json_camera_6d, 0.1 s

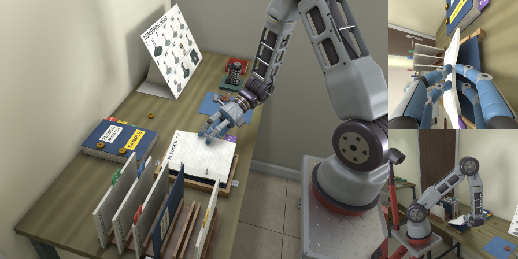R 38 27 987, -73 67 -13, 12 31 94, 0, tips 19 -7 146, 18 9 147, -18 7 146, -18 -9 145. Base. Camera 747, 5 -76 -65
{"arm": {"position": [0.038, 0.027, 0.987], "rotation": [-0.673, -0.674, 0.305, 0.118, 0.310, 0.944], "gripper": 0.000, "thumb": [0.019, -0.007, 0.146], "index": [0.018, 0.009, 0.147], "middle": [-0.018, 0.007, 0.146], "ring": [-0.018, -0.009, 0.145]}, "base": [0.000, 0.000, 0.000]}

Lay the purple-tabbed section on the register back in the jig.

{"arm": {"position": [0.037, 0.030, 0.990], "rotation": [-0.673, -0.674, 0.305, 0.118, 0.309, 0.944], "gripper": 0.000, "thumb": [0.019, 0.024, 0.125], "index": [0.018, -0.035, 0.111], "middle": [-0.018, -0.035, 0.111], "ring": [-0.018, 0.032, 0.114]}, "base": [0.000, 0.000, 0.000]}
